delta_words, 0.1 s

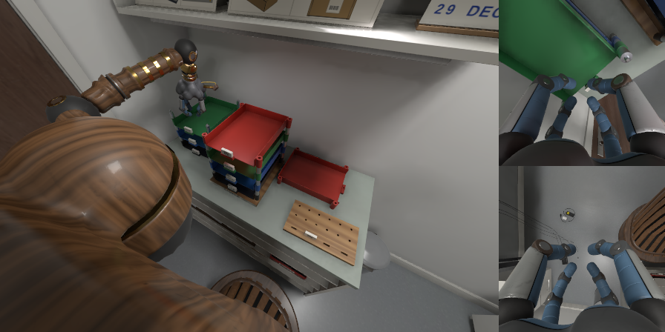R 552 535 -237, -9 85 -51, -19 49 85, 38, tips 0 -29 179, 29 0 179, 0 29 179, -29 0 179. L -288 469 779, -18 97 16, 78 24 -59, 38, tips 0 29 179, 29 0 179, 0 -29 179, -29 0 179. Base. Head 38 49. Camera 772, 0 76 65, 100 0 0

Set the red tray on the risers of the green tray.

R right 0 close 1t500499500i500500500m500500500r500500500 L right 0 tipaway 0 open 1t500500500i500500500m500501500r500500500 B507462521
